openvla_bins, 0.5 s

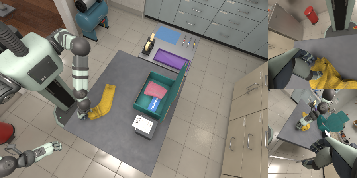R -412 306 689, -5 44 90, 82 -50 29, 40, tips 13 13 104, 17 66 105, 3 65 105, -10 66 102. L -309 164 911, 29 28 91, 86 -49 -13, 39, tips 12 -14 105, 18 -65 106, 3 -65 106, -11 -64 102. Base. Camera 929, 5 -44 -89

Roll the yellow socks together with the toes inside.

128 128 128 128 128 128 127 128 128 128 128 128 128 128 128 128 128 128 128 132 128 132 128 128 128 74 129 122 128 128 135 128 128 135 128 128 133 128 128 128 128
